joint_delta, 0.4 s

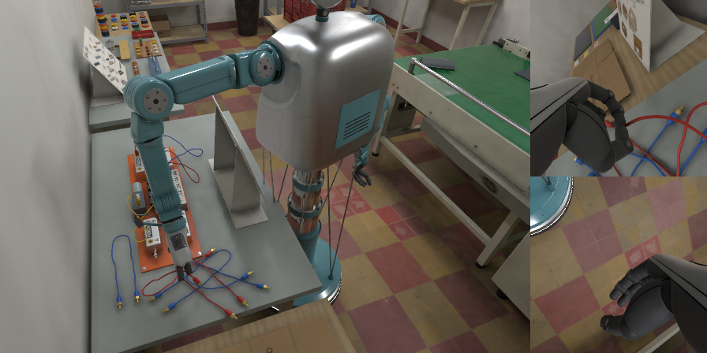R joints -14 15 -1 33 0 -23 1, -22 -415 603, -68 -22 -70, 73 -11 -67, 25, tips 15 27 124, 21 67 125, 4 67 126. L joints -20 98 -80 96 -100 25 2, -115 612 913, 0 0 -100, 98 -17 0, 0, tips 19 -38 107, 23 -51 108, 7 -45 63. Torso joints 470. Base. Camera -698 800 1795, 57 -48 -67, -63 -78 2

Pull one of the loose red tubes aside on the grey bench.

R500500500500500500500501t500500500i500500500m500500499 L500500500500500500500501t500494497i498506496m500500500 B500500500
